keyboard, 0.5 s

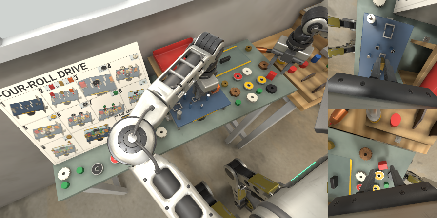R 432 560 468, 0 100 1, 80 1 -61, 42. L 95 520 332, 0 100 1, -41 -1 91, 11. Camera 624, -4 89 46, 100 4 0

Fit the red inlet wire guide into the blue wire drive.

L> d1 f2 x11
